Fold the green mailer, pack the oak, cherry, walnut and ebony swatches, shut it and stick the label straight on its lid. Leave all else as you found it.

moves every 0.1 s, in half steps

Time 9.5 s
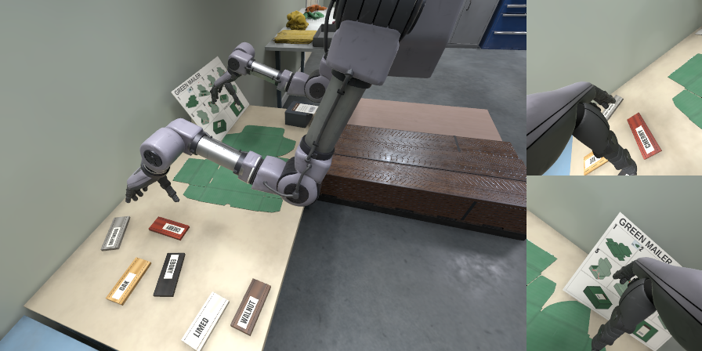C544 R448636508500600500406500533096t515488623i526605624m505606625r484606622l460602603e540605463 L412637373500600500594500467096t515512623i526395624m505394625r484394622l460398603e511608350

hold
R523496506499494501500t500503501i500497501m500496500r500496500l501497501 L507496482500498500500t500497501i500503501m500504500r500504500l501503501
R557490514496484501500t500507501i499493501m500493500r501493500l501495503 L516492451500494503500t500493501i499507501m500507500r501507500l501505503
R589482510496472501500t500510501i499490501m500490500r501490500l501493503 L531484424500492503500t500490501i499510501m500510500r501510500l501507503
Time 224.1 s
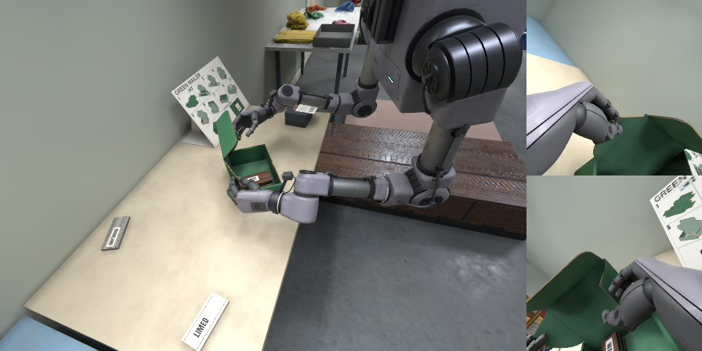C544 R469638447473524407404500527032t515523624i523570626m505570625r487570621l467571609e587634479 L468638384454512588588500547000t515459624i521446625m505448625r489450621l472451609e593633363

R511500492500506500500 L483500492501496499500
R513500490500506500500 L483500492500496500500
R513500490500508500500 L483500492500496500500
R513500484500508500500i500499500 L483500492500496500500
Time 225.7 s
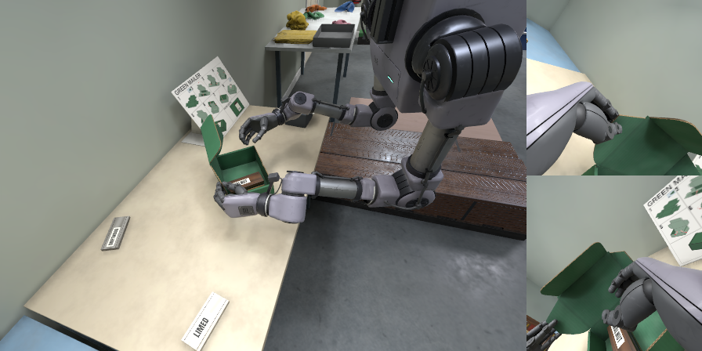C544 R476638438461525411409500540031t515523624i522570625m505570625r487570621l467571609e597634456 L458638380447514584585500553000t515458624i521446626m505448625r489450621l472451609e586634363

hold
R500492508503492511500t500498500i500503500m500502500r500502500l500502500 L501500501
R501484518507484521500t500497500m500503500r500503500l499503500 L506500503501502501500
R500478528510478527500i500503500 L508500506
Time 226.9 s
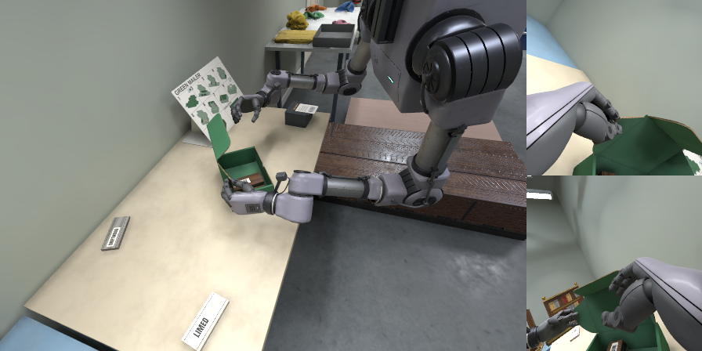C544 R473625455498524403411454491037t515520624i523573626m505573625r487573621l466574609e579623506 L464638382450512586587500550000t514459624i521447625m505447625r489448621l472451609e590634364

R442466544496468547500 L506500503501502501500
R425472533496476549500
R415478523496486549500 L501500501
R417486510496494544500
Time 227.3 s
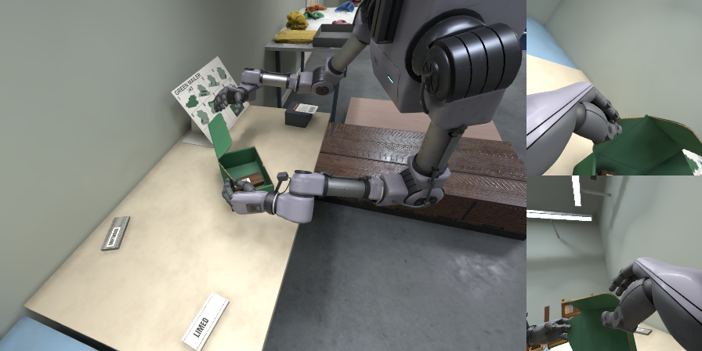C544 R458619461504521402435426481037t515520624i523573626m505573625r487573621l466574609e552619503 L464638383451512586587500550000t514459624i521447625m505447625r489448621l472451609e591633364

R422492504496498538500 L500500500501502499500
R435498497494502528500
R451500487493502521500
R480502469
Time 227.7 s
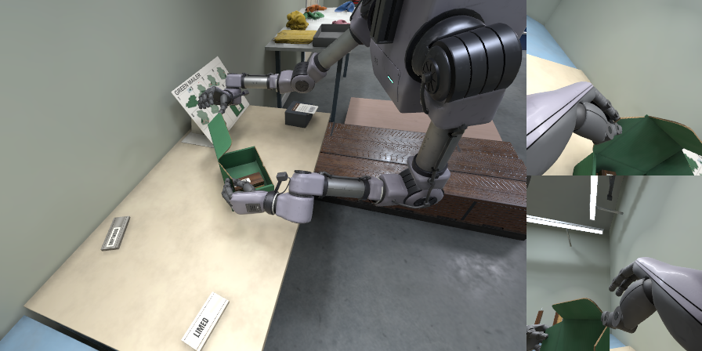C544 R445618460500517401451414485037t515520624i523573626m505573625r487573621l466574609e531611495 L464638383451512586587500549000t514459624i521447625m505447625r489448621l472451609e590634363

R504502456500502503500
R513504467
hold
R499500501500500500500 Lt506466481r500507497
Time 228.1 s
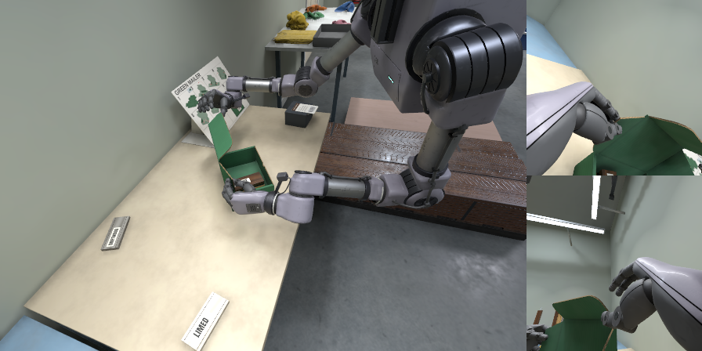C544 R446618454499517402451414485037t515520624i523573626m505573625r487573621l466574609e533614493 L464638383451512587587500549000t514459624i521447625m505447625r489448621l472451609e590634363

R499500501
hold
hold
hold
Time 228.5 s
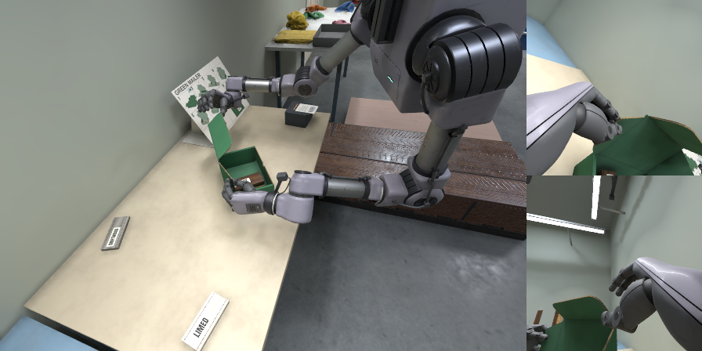C544 R446618454499517402451414485037t515520624i523573626m505573625r487573621l466574609e533614493 L464638383451512587587500549000t515459624i521447625m505447625r489449621l472451609e590634363

R508500483500502500500t500504500i500496500m500496500r500497500l501497500
R518500465t500505500i499495500m500495500r500496500l501495500
R520502455t500505500i499494500m500495500r500496500
R516502456t500504500i499494500m500495500r500496500l501495500
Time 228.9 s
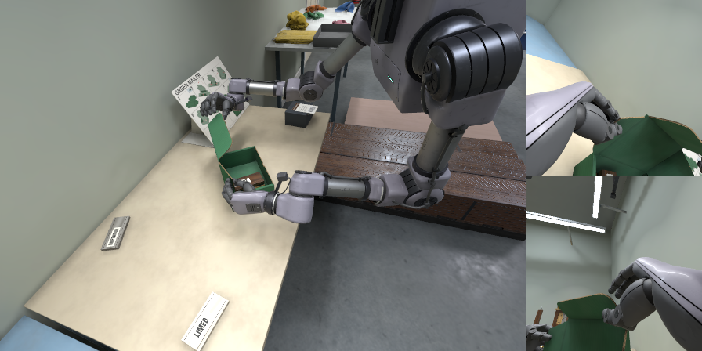C544 R450618447498518402451414485027t515525624i522567626m505568625r487569621l467569609e537618490 L464638383451512587587500549000t515459624i521447625m505447625r489449621l472451609e590634363

R510500465t500503500i499494500m500495500r500496500l501495500
R507500476t500503500i499494500m500495500r500496500l501495500
R504498487t500503500i499494500m500495500r500496500l501495500
Rt500504500i499494500m500495500r500496500l501495500
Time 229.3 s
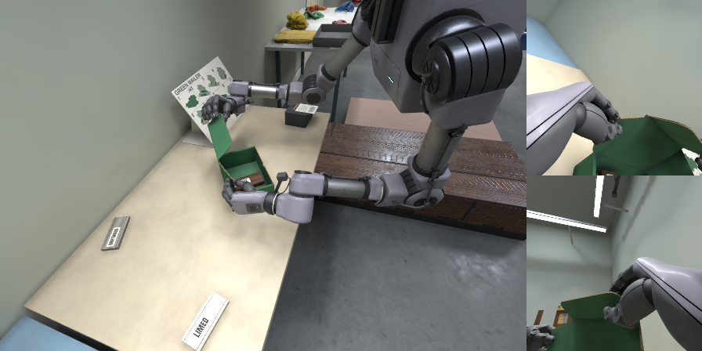C544 R451618443498517402451414486016t515529624i522560626m505561625r488564621l469563609e540621487 L464638383451512587587500549000t515459624i521447625m505447625r489449621l472451609e590634363

Rt500504500i499494500m500495500r500496500l501495500
Rt500504500i499494500m500495500r500496500l501495500
Rt500504500i499494499m500495499r500496500l501494500
Rt500504500i500498499m500494500r500496500l501494500
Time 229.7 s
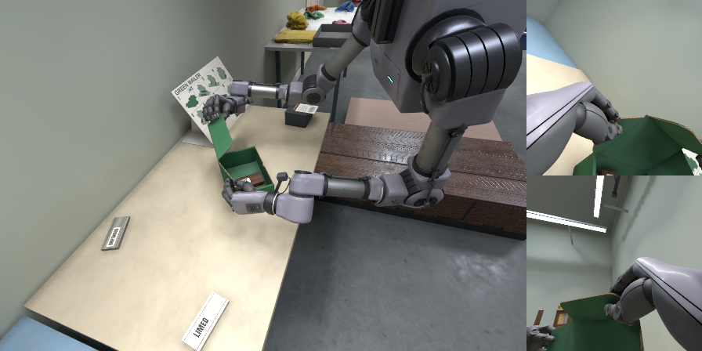C544 R451618443498517402451414486005t515534624i521554626m505555625r488559621l470556610e540621487 L464638383451512587587500549000t515459624i521447625m505447625r489449621l472451609e590634363

Rt500504500m500495500r500496500l501495500
Rt500504500r500496500
Rt500504500r500495500
Rt500501500r500495500
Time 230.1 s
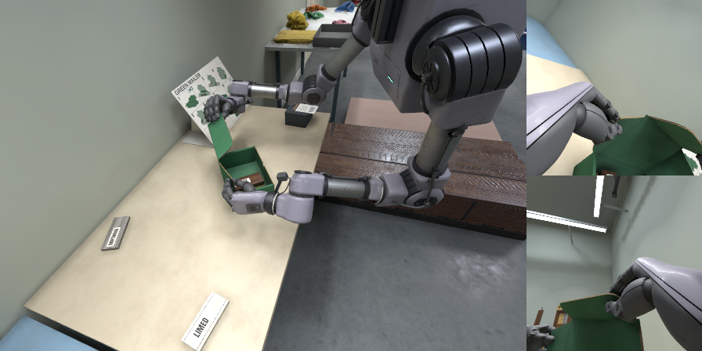C544 R451618443498517402451414486001t515537625i521554625m505552626r489553622l471552610e540621487 L464638383451512587587500549000t515459624i521447625m505447625r489449621l472451609e590634363

R503500500499504501500t501513495i499493497m500495497r501493500l501496500
R506500497499506501500t503527487i499485493m500491495 L499500499
R510502496500506500500t505535480i498480490m500488493r501493498 L497500497
R510500493500508500500r501493497 L496500496500498500500
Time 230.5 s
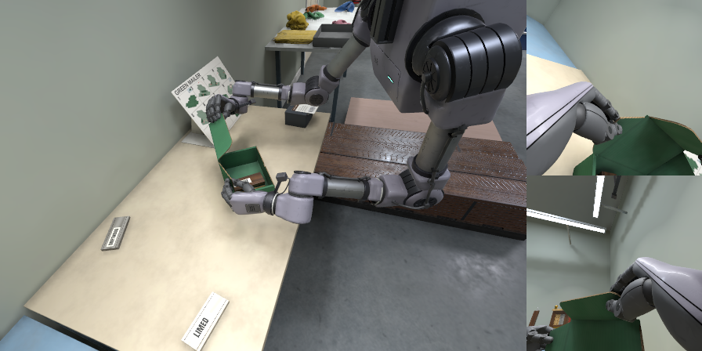C544 R452618442494517402451413488000t516541623i521553625m505551625r489549622l472549610e543622488 L464638382451512587587500549000t515459624i521447625m505447625r489449621l472451609e590634363

R511502492500510500500t505533482 L494498494
R513502490500512500500 L494500494
R514502489500512500500 L494500494503498500500
R516502487500512500500 L494500494
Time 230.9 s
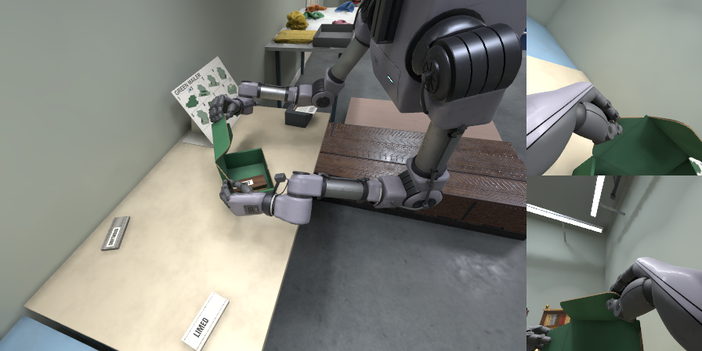C544 R454618441486517402451413492000t516541623i521553625m505551625r489549622l472548610e549625488 L462638381450512586586500550000t515459624i521447625m505448625r489450621l472451609e589634362

R517502486500514500500 L493500496500498500500
R518502484500516500500 L493500496499498499500
R520502483500516500500 L490500496500496500500
R521504482499516501500 L489500494
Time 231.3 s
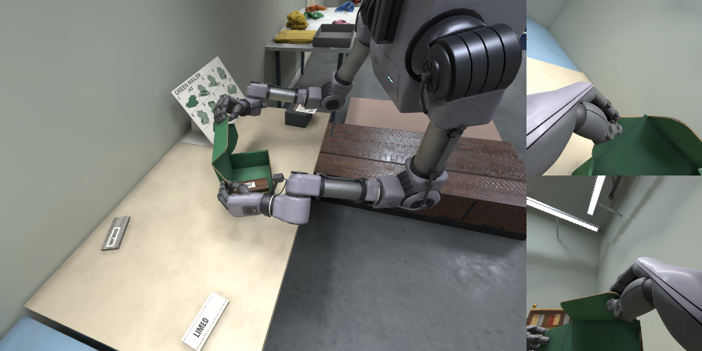C544 R457618439475517405451413497000t516541623i521553625m505551625r489549622l472548610e558629487 L461637380448512585585500552000t515459624i521447626m505448625r489451620l472451609e588634362

R520504480499516501500 L489500494500498500500
R520504480500516500500t504532482r501493496 L489500494500498500500
R521504479500518500500 L489502494
R521504479500518500500 L490502496501498499500
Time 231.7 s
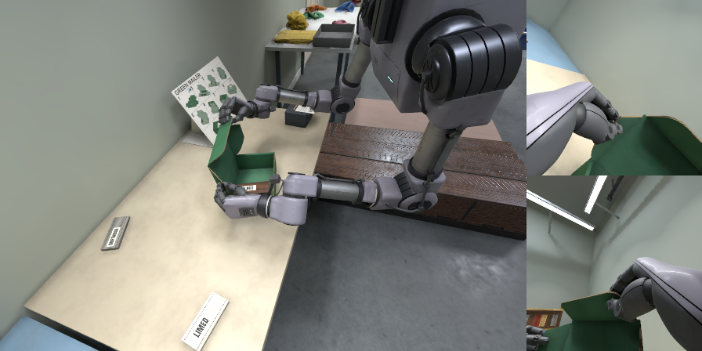C544 R461618436463517409452412503000t515541623i521553625m505551625r489549622l472548610e568632484 L458637378447512584585500553000t515459624i521446626m505448625r489451620l472451609e586635361

R521504479499516499500 L490502496501496499500
R518504479499514499500m500489494l500498499 L492504497
R518506479500514500500 L493504499500498500500
R517506480500514500500 L494504497
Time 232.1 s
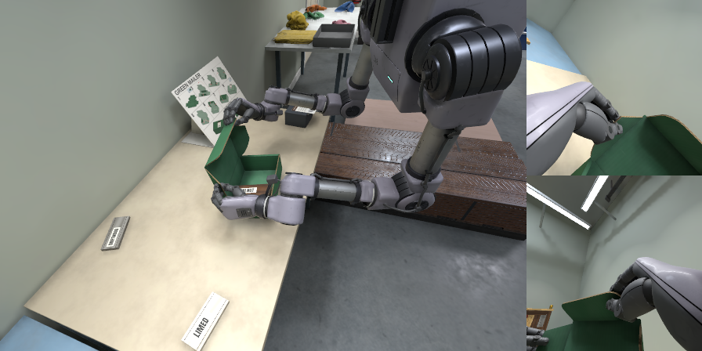C544 R464618433454517413453412508000t515541623i521553625m505551625r489549622l472548609e576634480 L456637377445513583584500555000t516459624i521446626m505448625r489451620l472451609e585635361

R517506480499514499500 L494504497500498500500i498521489m500509496r500503498
R516506482499512499500 L496506499
R513508482500510500500 L497506500
R511506483500508500500 L499506499501498499500
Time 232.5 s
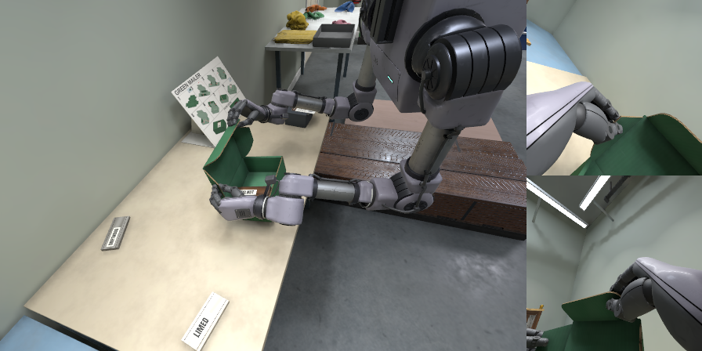C544 R467618430446516417455412512000t515541623i521553625m505551625r489549622l472548609e582635474 L455637376445513582583501556000t516459624i521446625m505448625r489451620l472451609e584635361

R508506486499508499500 L499506499t504466482r500502499
R507508487499506499500
L500504500
hold
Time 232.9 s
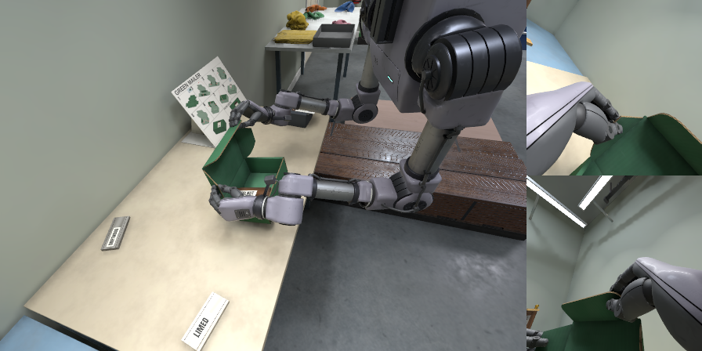C544 R468618429443516419456411514000t515541623i521553625m505551625r489550622l472548609e586635471 L455637376444513582583500556000t515459624i521446625m505448625r489450620l472451609e584635361

hold
Rt505531483
R500506494
R504506493 L504504501
R507506493499502499500 L508504503
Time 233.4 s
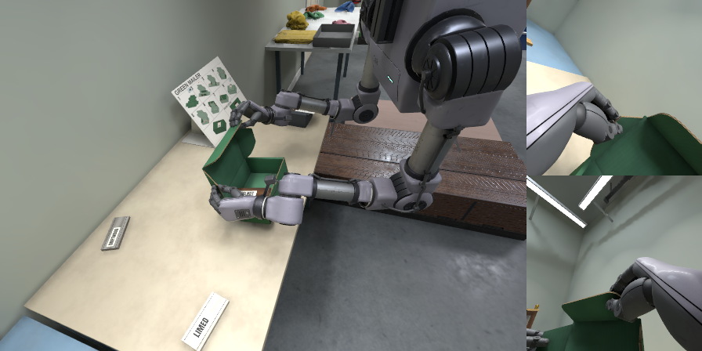C544 R469618429443516419456411514000t515541623i521553625m505551625r489549622l472548609e586635471 L455637376444513582583500556000t515459624i521446625m505448625r489450620l472451609e584635361

R513504493 L511504503501500501500
R516504493500502497500 L514504503
R518504490500502497500 L517502503503500500500
R520504492499502499500 L518502504
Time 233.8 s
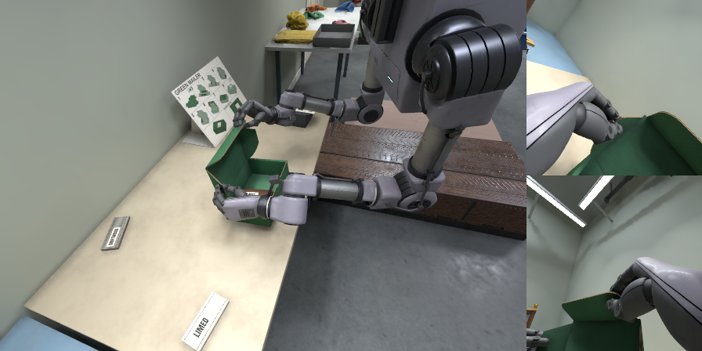C544 R472617428441516421456412514000t516541623i521553625m505551625r489549622l472548609e590635469 L458637376443512582582500557000t515459624i521446625m505448625r489450620l472451609e586634362

R523504492499504499500 L518504504503502500500
R523504492499504499500 L518504504504502501500
R521504490 L518504501
R521504493500502500500 L518504504
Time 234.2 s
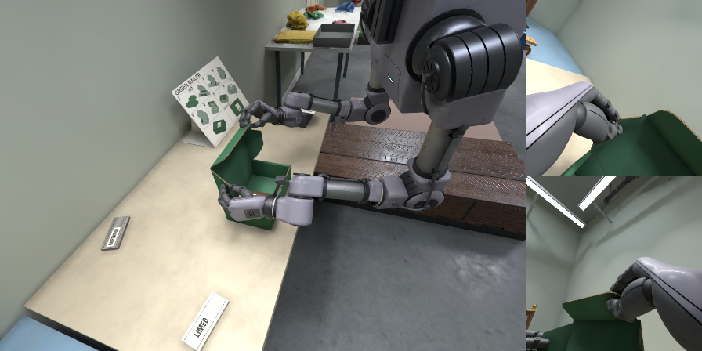C544 R477618427440516422456412516000t516541623i521553625m505551625r489549621l472547609e595634467 L462637376444511582582500557000t515459624i521447625m505448625r489449620l472451609e590634362

R518506493500504500500 L516504504501500501500
R516504493 L516506504
R513504493 L511504503503502500500
R510504496 L510504504503502500500
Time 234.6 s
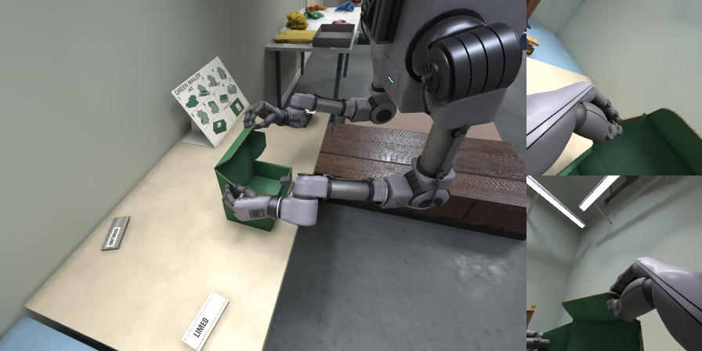C544 R481618427438516423456412517000t516541623i521553625m505551625r489549621l472547609e600634466 L464638377444510582582500557000t514460624i521447625m505447625r489449621l472451609e593633362

hold
R500504497500502500500
hold
R500504497
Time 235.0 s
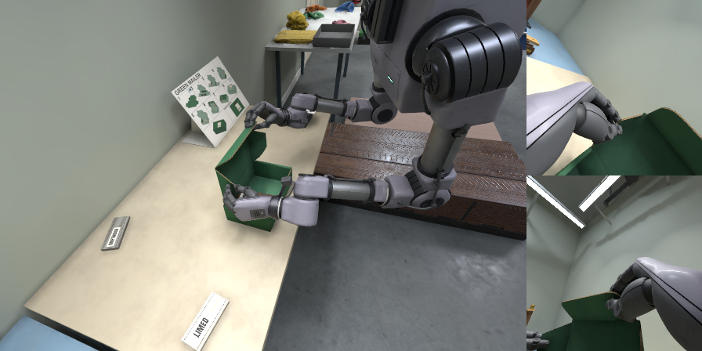C544 R481618427437516424457411517000t516541623i521553625m505551625r489549621l472547609e601633465 L465638377443509582582500557000t514460624i521447625m505447625r489449621l472451609e594633362

Lt504473487i499515493m500509496r500502499
L503502506500504497500t501490497i500505498m500503499r500501500
L504500507497508497500t500501500i500499500m500499500r500499500
L507500510494510494500l500499500
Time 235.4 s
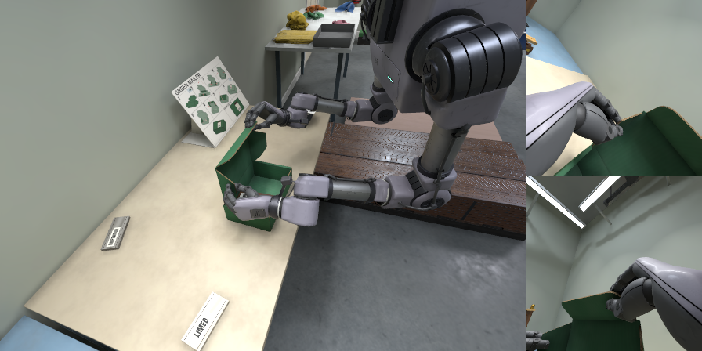C544 R481618426437516424457411517000t516541623i521553625m505551625r489549621l472547609e601633465 L465638377446511583584500555002t515462625i521445626m505446625r489447621l472451609e594633361

Rt504531484i498480490m500490495r501493496l500499499 L508500511493512493500m500499500l500498500
L508498511492516494500t500499499i500500499m500499500r500499500
L508498511492520497500t500501499i500498499m500498499r500497500l499496500
L508500511492524497500t500504499i501495499m500495499r499493500l499495500
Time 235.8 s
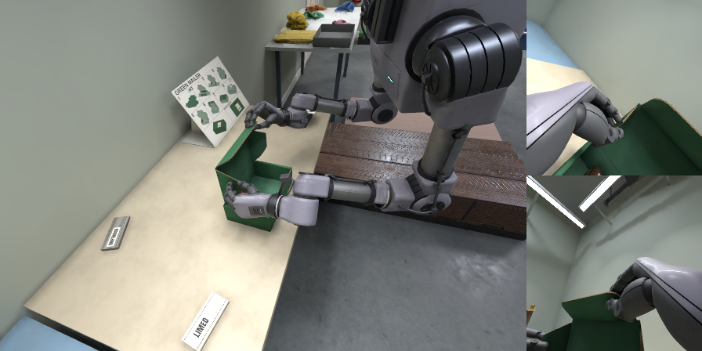C544 R481618426437516424457411517000t516540623i521553625m505551625r489549621l472547608e601633465 L467638380456518588589500545010t514466625i521441625m505441626r489445621l471448609e593634358

Rl500501500 L507500510492528494500t501507499i501491499m500492499r499491500l497486501
L507498507493530496500t501511499i501488499m500489499r499488501l498489500
L504498507494530497500t501510500i501487499m500490500r499489501l497488500
L503498508496530499500t500505501i501490500m500495501
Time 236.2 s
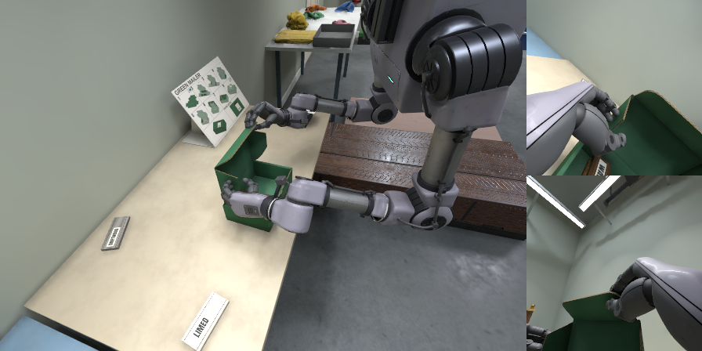C544 R481618426437516424457411517000t516540623i521553625m505551625r489549621l472548608e601633465 L469638381475523594597499526034t515476624i523426624m505429625r487432622l468434609e588635347

L501498507496530499500m500499500l499494500
L500500506497528500500m500501500
L499500504499522501500t500499500i500501501
L499500504500516500500i500503501
